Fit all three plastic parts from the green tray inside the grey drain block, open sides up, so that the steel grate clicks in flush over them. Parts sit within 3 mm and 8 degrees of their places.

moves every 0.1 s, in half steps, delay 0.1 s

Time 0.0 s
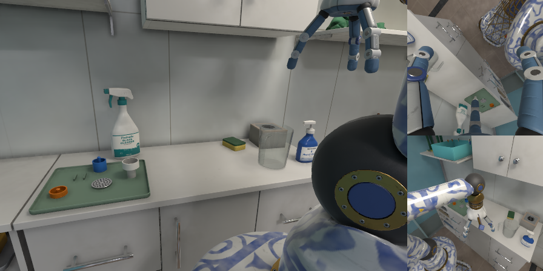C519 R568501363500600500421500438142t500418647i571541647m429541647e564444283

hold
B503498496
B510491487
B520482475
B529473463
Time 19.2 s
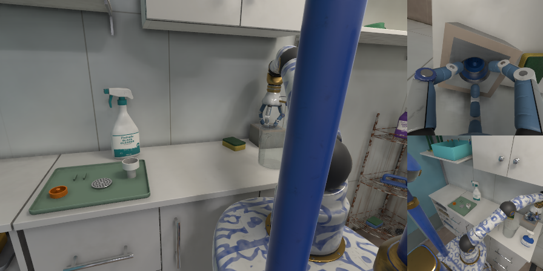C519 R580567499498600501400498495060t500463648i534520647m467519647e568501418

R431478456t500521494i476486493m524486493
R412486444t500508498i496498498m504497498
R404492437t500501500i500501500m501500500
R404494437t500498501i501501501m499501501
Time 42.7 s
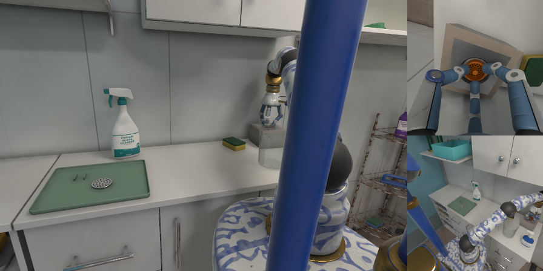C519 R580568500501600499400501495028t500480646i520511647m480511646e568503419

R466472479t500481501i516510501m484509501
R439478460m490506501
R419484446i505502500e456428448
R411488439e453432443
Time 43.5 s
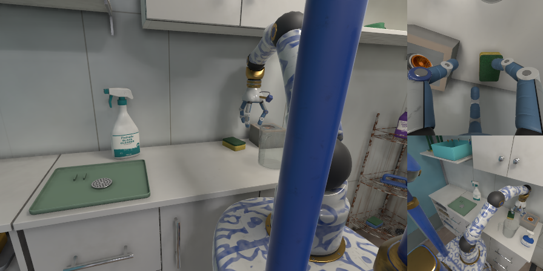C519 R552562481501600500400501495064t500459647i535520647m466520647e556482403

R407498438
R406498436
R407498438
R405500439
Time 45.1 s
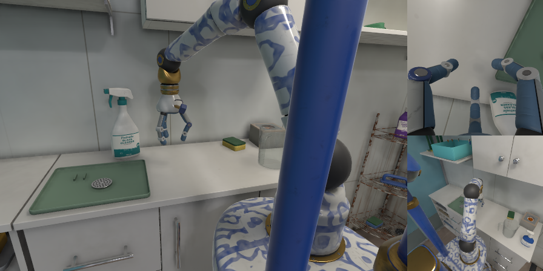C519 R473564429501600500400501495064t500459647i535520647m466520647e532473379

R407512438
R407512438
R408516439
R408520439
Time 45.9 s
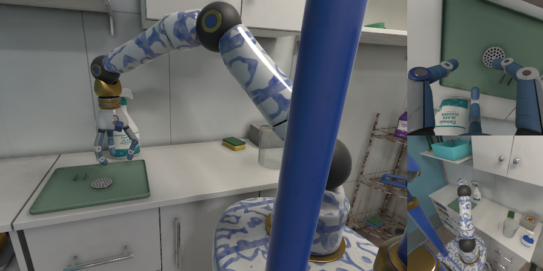C519 R435572404501600500400501495064t500459647i535520647m466520647e509484377

R457544471
R477536485
R493522495
hold
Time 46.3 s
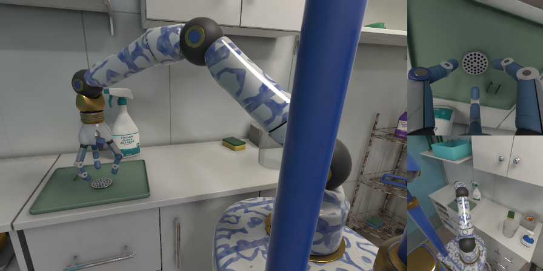C519 R427581398501600500400501495064t500459647i535520647m466520647e500492376

hold
hold
R502516499
R503532497
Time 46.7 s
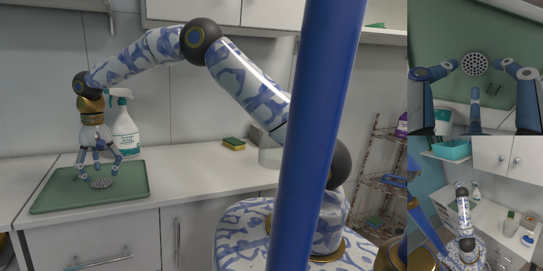C519 R427581398500600500400500495064t500459647i535520647m466520647e500492376

R503536500
R501528502e492508497
R501516502
hold
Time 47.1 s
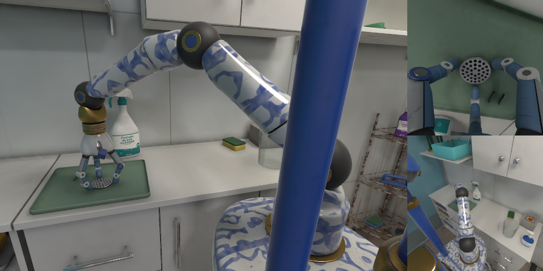C519 R427588398501600500400501495064t500459647i535520647m466520647e499494377

R502500499
hold
Rt500503500i497499500m503498500
Rt500509500i492496500m508495500
R500500500t500513500i489494500m511494500
Rt500513500i489494500m511494500
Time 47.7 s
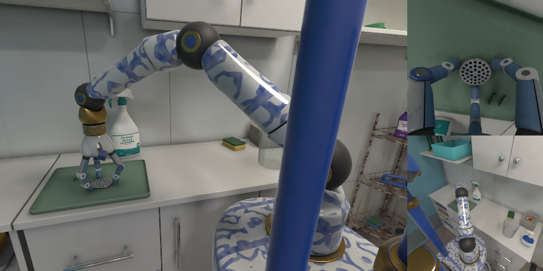C519 R427588398500600500400500495058t500463647i532519647m468519647e499494376

R500502500t500503498i495497498m505497498
Rt500505497i492495496m508495496
hold
Rm507496497
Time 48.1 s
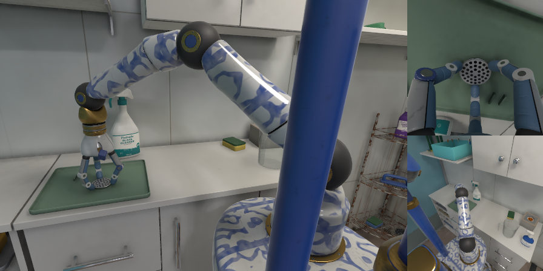C519 R427588398500600500400500495051t500467647i529517647m471517647e499494376

R500500500i494497498m506497498
hold
Rt500504499i494497499m506497499
R500502500t500505499i492496498m508496498
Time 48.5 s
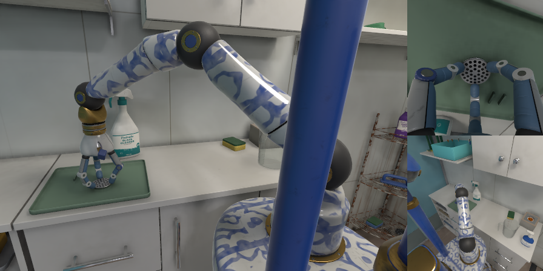C519 R427588398500600500400500495044t500472645i527515645m473515645e499494376

Ri491496498m509495498
R502500499t500505499i490495497m510495497
Rt500506498i489495496m511494496
R500498500t500507498i488494496m512494496
R501494502t500508497i487493495m513493495
R505480503t500509497i486493495m514493495
R515466508t500510496i485492494m515492494
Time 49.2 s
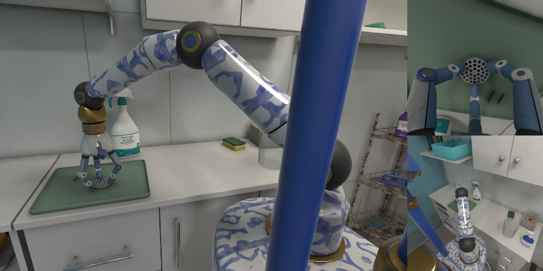C519 R427587398501600500400501495043t500472646i527514646m474514646e499494376

R535452523t500511496i484492493m516492493
R558448540t500512496i483491493m518491493
R578450554t500513495i481490492m519490492
R588460559
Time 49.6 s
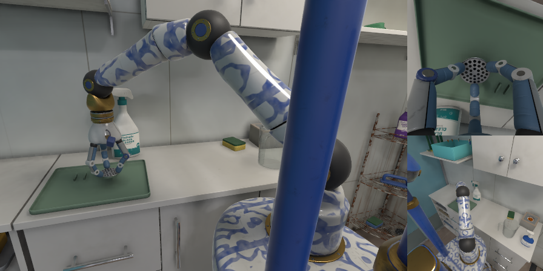C519 R434579403500600500400500495043t500472646i527514646m474514646e506487377

R595468561
R597474564
R599478566
R597482564
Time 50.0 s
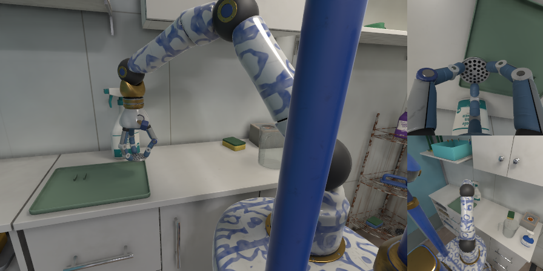C519 R453572415500600500400500495043t500472646i526514646m474514646e519478379

R597484564
R599488566
R597490567
R599490566
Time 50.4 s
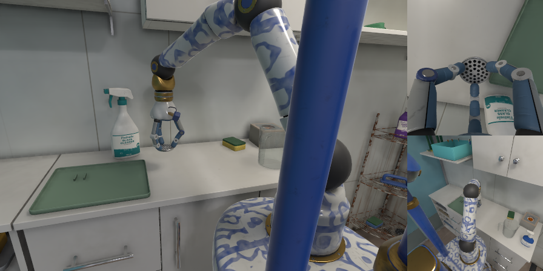C519 R473569429500600500400500495043t500472646i526514646m474514646e530474380

R597490564
R597490564
R597492564
R596494565
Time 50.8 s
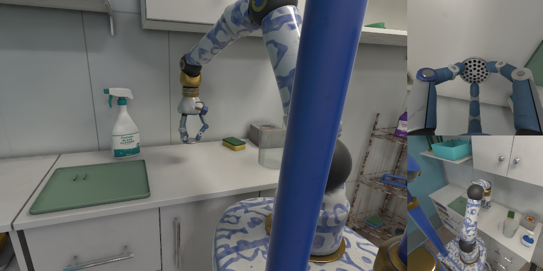C519 R494567443500600500400500495043t500472646i526514646m474514646e538472383

R599496566
R600496567
R599496566
R599496566
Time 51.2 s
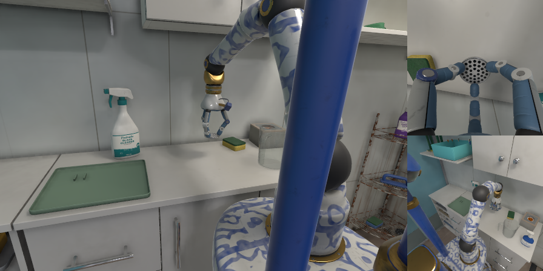C519 R514566456500600499400500495043t500472646i526514646m474514646e545473387

R597496564
R597496564
R597498564
R599500566
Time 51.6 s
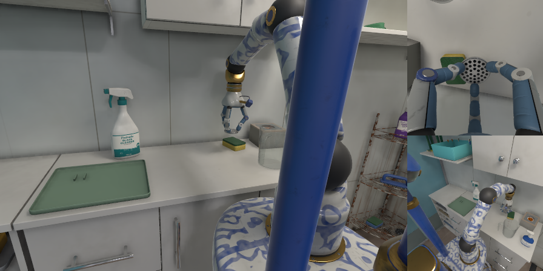C519 R535565470500600499400500495043t500472646i526514646m474514646e551476395

R599500566
R599498566
R599500566503500500500
R596500565
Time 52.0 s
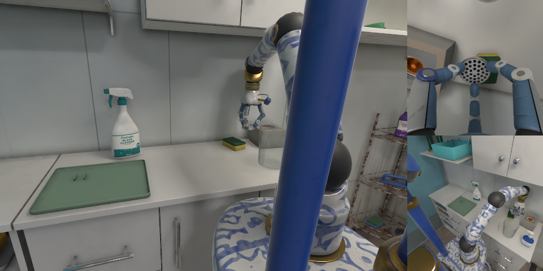C519 R555565484500600499400500495043t500472646i526514646m474514646e558484405

R592500561
R584502555
R562508542
R539514527
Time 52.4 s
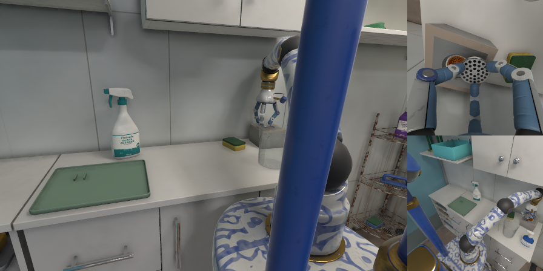C519 R575565496500600500400500495043t500472646i526514646m474514646e566497416

R517510514
hold
hold
hold
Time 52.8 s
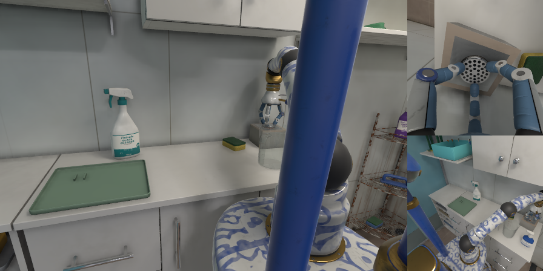C519 R580567500500600500400500495043t500472646i526514646m474514646e569503419

hold
R502504499
R503508497
R502506499
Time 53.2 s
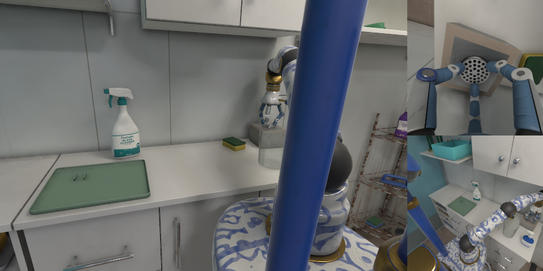C519 R580568500500600500400500495043t500472646i526514646m474514646e569502419

hold
hold
R500502500t500511496i483491493m517491493
R498504501t500505499i490495497m510496497
Rt500497500i499501500m501501500
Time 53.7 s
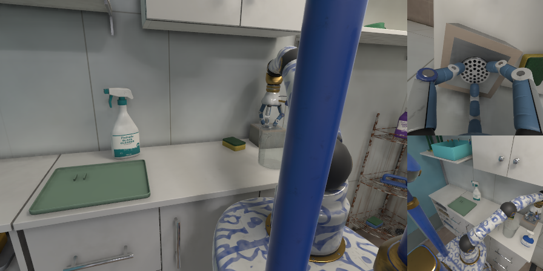C519 R580568500500600500400500495043t500472646i526514646m474514646e569502419

R500498500t500495501i502503501m497503501
R500496500t500494501i503504501
R500494500t500496501m496504501
Rt500499500i502501500m498501500
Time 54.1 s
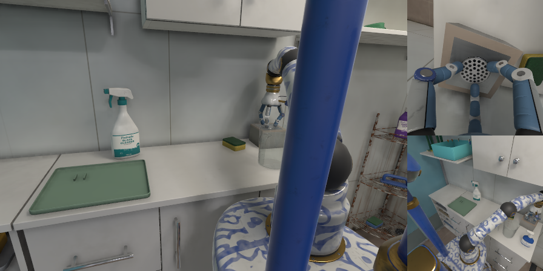C519 R580568500500600500400500495048t500467647i528516647m472516647e569502419

hold
hold
Rt500505500i496497500m505497500
hold
R500502500t500505500i496498500
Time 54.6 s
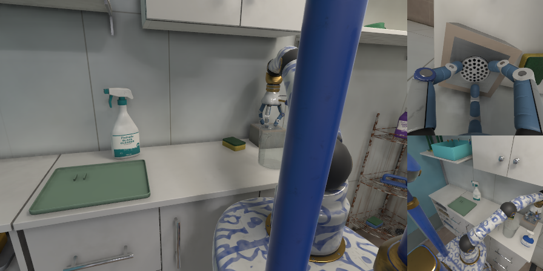C519 R580568500500600500400500495047t500469647i528516647m473516647e569502419

Rt500505500i496498500m505498500
R499502498t500504500i496498500m504498500
R499504498t500504499i494497498m506497498
R500506500t500503498i493496497m508496497
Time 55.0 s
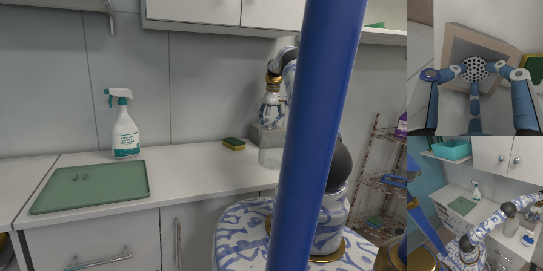C519 R580568500500600500400500495039t500475647i525514647m475513647e569502419

R501510502i493497497
R503516500
R503520500
R503524500
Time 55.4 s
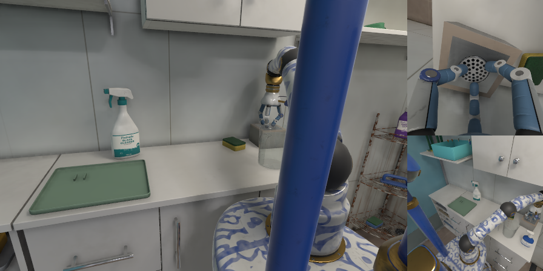C519 R579568500500600501400500495037t500477645i526512646m475512646e569502419

R503530500
R503534500
R506534500
R504534502
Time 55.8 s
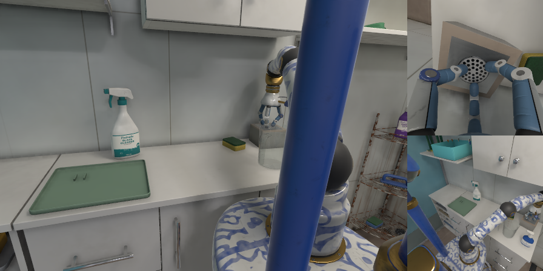C519 R579569500500600502400500495037t500477644i526513645m475513646e569502419

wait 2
R503522500t500498501i494499500m506499499
R503504500t500491502i501503501m499503500
R503478497t500483502i508507502m491507501
R502448490t500481502i511509501m488508501
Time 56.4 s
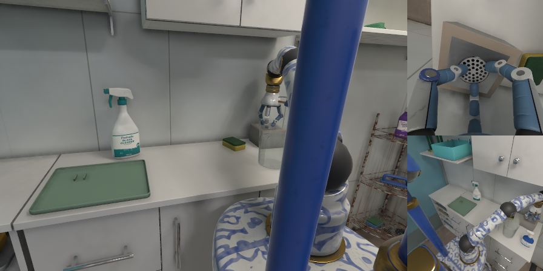C519 R579569500500600501400500495038t500476645i526513645m475513646e569502419

R506432476i510506501m490506501
R513440463
R514456464
R509472471
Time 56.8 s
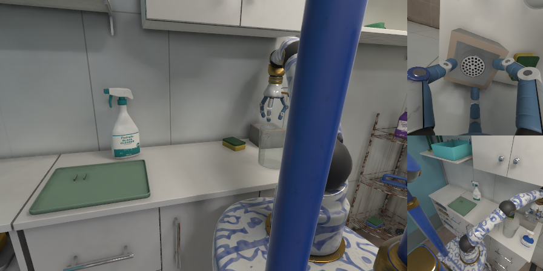C519 R581557495500600500400500495068t500457647i536521647m464521647e569496415

R505488485
R503496495
hold
hold
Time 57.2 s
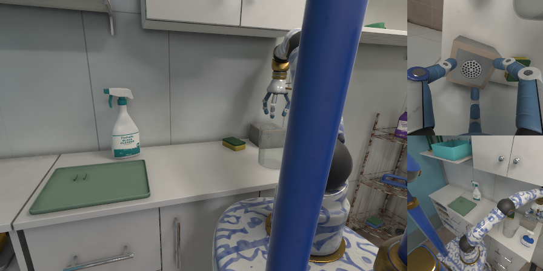C519 R582554492500600500400500495069t500457647i537521647m463521647e569491411

hold
hold
hold
hold
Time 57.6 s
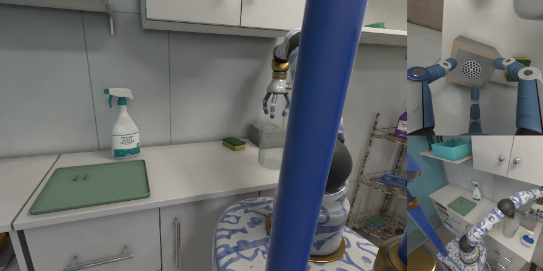C519 R582554492500600500400500495069t500457647i537521647m463521647e569492411

hold
hold
hold
hold
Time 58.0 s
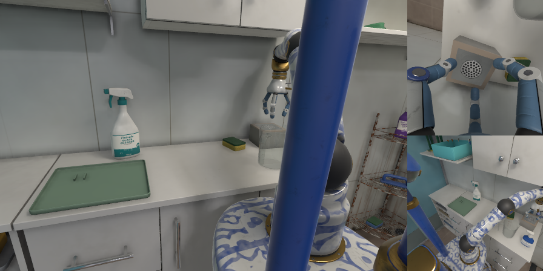C519 R582554492500600500400500495069t500457647i537521647m463521647e569492411

done
